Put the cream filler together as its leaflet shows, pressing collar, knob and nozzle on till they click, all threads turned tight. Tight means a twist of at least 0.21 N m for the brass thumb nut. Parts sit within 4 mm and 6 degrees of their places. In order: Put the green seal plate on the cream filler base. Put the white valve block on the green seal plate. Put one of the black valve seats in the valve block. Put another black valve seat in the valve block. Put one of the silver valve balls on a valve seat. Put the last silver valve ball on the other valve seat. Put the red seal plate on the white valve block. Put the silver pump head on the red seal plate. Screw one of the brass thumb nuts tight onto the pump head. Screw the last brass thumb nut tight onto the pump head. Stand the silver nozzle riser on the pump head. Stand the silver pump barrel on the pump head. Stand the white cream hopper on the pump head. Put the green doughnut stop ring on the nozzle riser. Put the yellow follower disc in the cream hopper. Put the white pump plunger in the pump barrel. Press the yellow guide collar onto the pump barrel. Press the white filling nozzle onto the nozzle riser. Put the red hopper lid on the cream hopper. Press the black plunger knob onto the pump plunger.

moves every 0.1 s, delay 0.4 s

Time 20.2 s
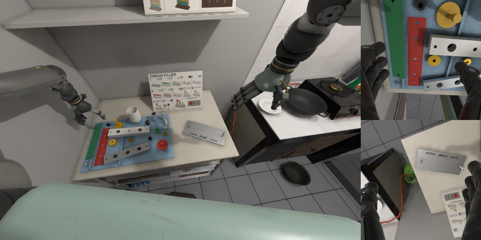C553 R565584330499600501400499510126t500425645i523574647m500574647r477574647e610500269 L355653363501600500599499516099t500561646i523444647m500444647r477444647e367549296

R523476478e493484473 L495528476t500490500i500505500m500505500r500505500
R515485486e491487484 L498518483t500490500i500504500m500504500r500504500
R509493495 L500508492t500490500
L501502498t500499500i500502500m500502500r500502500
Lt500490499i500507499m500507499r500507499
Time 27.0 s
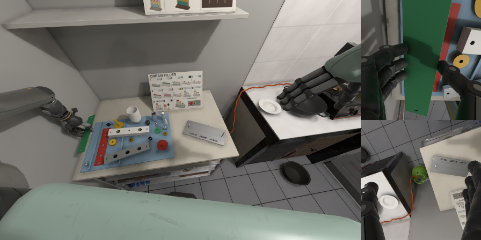C553 R586562312500600500400500510126t500425645i523574647m500574647r477574647e613491242 L343664350506600502598494520043t500533645i523472647m500472647r477472647e361554287

L554496503498488502500
L555496504498488502500
L555496504499488502500
L555495503499487502500e520494526
L554496502498487502500e523494529
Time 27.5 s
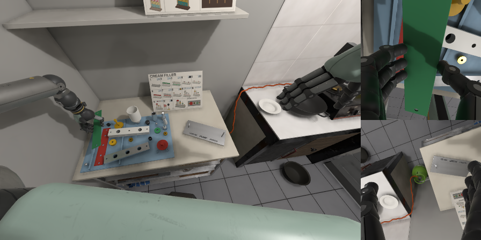C553 R586562312500600500400500510126t500425645i523574647m500574647r477574647e613491242 L367655352502600501592498538043t500533645i523472647m500472647r477472647e359551284

L555495504498488502500e527497531
L553496503498488502500e529500530
L554495504498488502500e533499531
L553496504498488502500e535500530
L554497503498488501500e539497529
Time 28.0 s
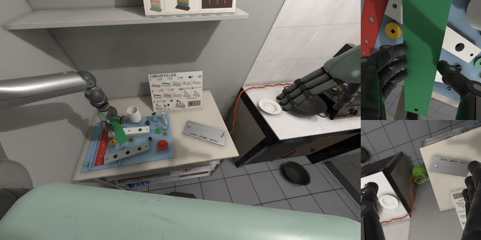C553 R586563312500600500400500510126t500425645i523574647m500574647r477574647e613492242 L394654354498600498582503557043t500533645i523472647m500472647r477472647e368550297

L554496503498487501500e544491528
L553495504498488502500e546494526
L553496504498488502500e547495523
L554496503498488501500e548496520
L553496503498488501500e550500517
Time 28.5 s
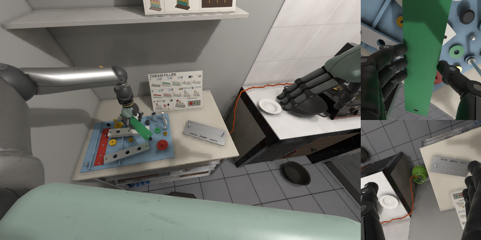C553 R586562312500600500400500510126t500425645i523574647m500574647r477574647e613491241 L426651357495600493565509575043t500533645i523472647m500472647r477472647e385548313

L552496504498488501500e550501514
L552497504498488501500e552500511
L552497503498488500500e552502507
L552497503498488500500
L548499503498488500500e554506501
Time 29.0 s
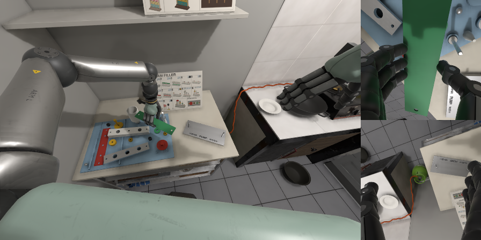C553 R586563312499600500400499510126t500425645i523574647m500574647r477574647e613492241 L455650360494599487546514588043t500533645i523472647m500472647r477472647e410546324

Re496501502 L537510503498491500500e548511498
L528522502499494500500
L514525500
L503517500
L497510498500499500500
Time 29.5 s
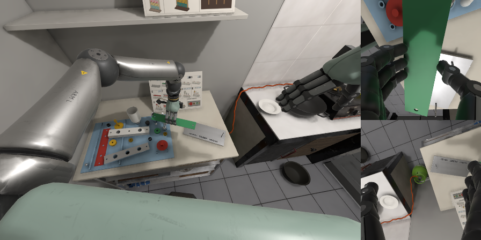C553 R586565312499600500400499510126t500425645i523574647m500574647r477574647e613492241 L484651362496598482524519595043t500533645i523472647m500472647r477472647e437549328

L498502498
L499499499
hold
hold
hold
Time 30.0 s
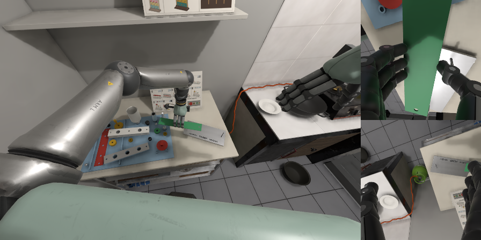C553 R586563312499600500400499510126t500425645i523574647m500574647r477574647e612492241 L492660363497598480518521596043t500533645i523472647m500472647r477472647e449555327

hold
L496500499
hold
hold
hold
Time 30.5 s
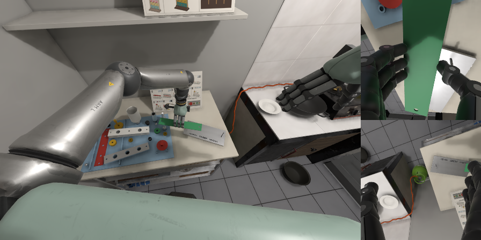C553 R586564312499600500400499510126t500425645i523574647m500574647r477574647e612492241 L492660363497598480518520596043t500533645i523472647m500472647r477472647e449556327

B501499499
B504490490
B510476477
B515465465
B517459459
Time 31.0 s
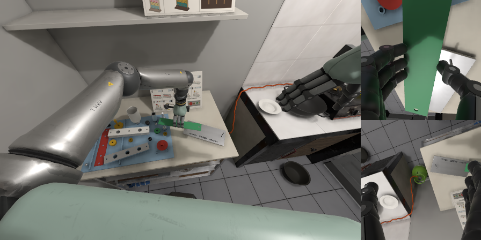C553 R586563312499600500400499510126t500425645i523574647m500574647r477574647e613492241 L491660363497598480518520596043t500533645i523472647m500472647r477472647e449556327

B516460461
B513468469
B507484484
hold
hold
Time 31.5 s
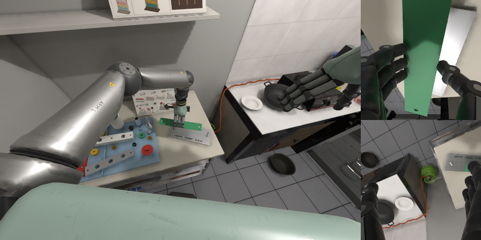C553 R587564312499600500400499510126t500425645i523574647m500574647r477574647e610492242 L492660363497598480518521596043t500533645i523472647m500472647r477472647e445556325

hold
hold
hold
hold
hold
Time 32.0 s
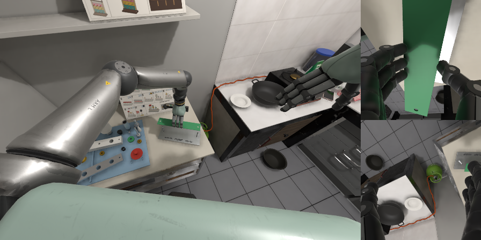C553 R585562312500600501400500509126t500425645i523574647m500574647r477574647e613491242 L491660363497598480518520596043t500533645i523472647m500472647r477472647e448555328

R495497497
hold
R496498498 L497499498
R500500499 L499503498
L500509498
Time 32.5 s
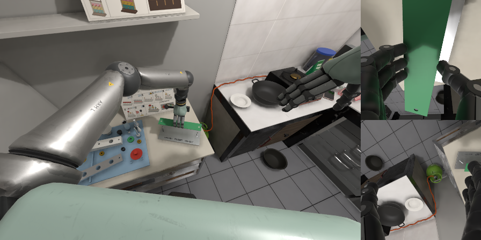C553 R586564312499600500400499510126t500425645i523574647m500574647r477574647e611492241 L491660363496598480518521596043t500533645i523472647m500472647r477472647e447556326

L499517497500500499500
L497522497
L496521498
L497515498
L498508498
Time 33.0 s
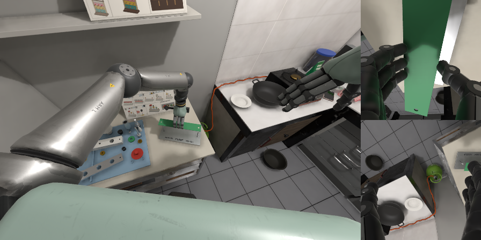C553 R586564312499600500400499510126t500425645i523574647m500574647r477574647e613492241 L491663363497598480518520596043t500533645i523472647m500472647r477472647e449557327

L499502499
hold
hold
hold
hold
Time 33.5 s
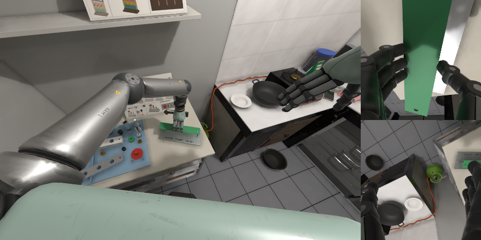C553 R586563312499600500400499510126t500425645i523574647m500574647r477574647e613492241 L491672362498598480518520596043t500533645i523472647m500472647r477472647e450564326

hold
hold
hold
L500500499
L500501499
L501503499499500501500
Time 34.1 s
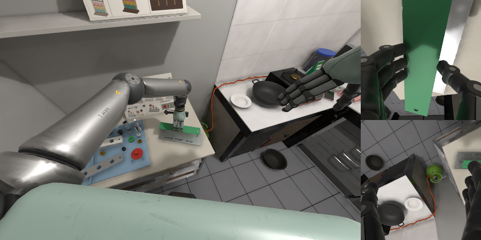C553 R586563312499600500400499510126t500425645i523574647m500574647r477574647e613492241 L491672362498598480518520596043t500533645i523472647m500472647r477472647e450564326

L501504500
L501504499499499501500
L501503500498499501500
L500503500
L500503498
L499503498
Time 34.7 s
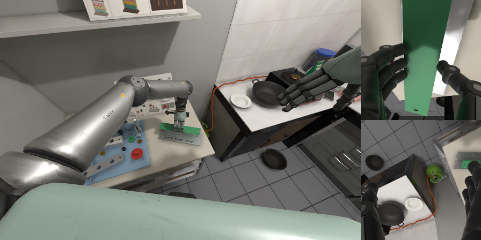C553 R586563312499600500400499510126t500425645i523574647m500574647r477574647e613492241 L491673363497598479518522596043t500533645i523472647m500472647r477472647e454566325

L498502498
L498502498
L498503498
L499503498
hold
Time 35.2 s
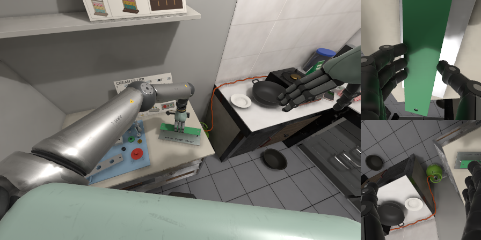C553 R586563312499600500400499510126t500425645i523574647m500574647r477574647e612492241 L492676363496597477517524596043t500533645i523472647m500472647r477472647e459569323

hold
hold
hold
L499502496
L499504495
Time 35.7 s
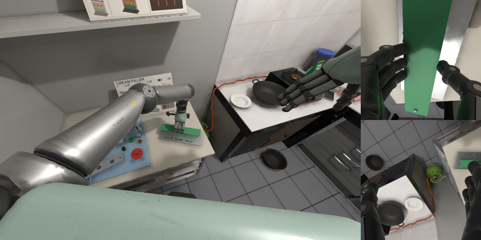C553 R586564312499600500400499510126t500425645i523574647m500574647r477574647e612492241 L492677363496597477517524596043t500533645i523472647m500472647r477472647e460571322

L497505498
L496503502
L498501501
L501500499
L498500496
L495499495
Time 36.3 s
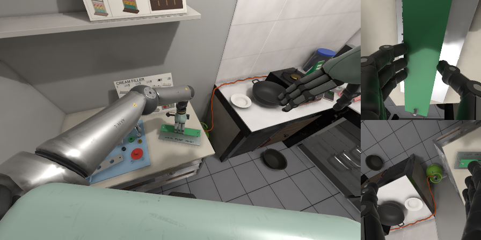C553 R586563312499600500400499510126t500425645i523574647m500574647r477574647e613492241 L492680363496597477517524596043t500533645i523472647m500472647r477472647e461572322

L496501497
L499502498
L499501498
hold
hold
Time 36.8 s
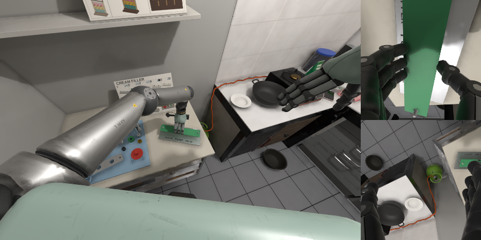C553 R586564312499600500400499510126t500425645i523574647m500574647r477574647e612492241 L492680363496597477517523596043t500532645i523472647m500472647r477472647e460573321

hold
L498504498
L499509498
L499511498
L499512498
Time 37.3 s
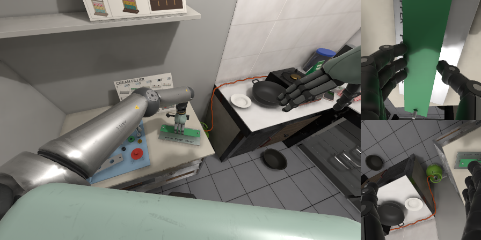C553 R586563312499600500400499510126t500425645i523574647m500574647r477574647e612492241 L492681363496597477517523596043t500532645i523472647m500472647r477472647e462574321

L498511498
L498509497
L498505498
hold
hold
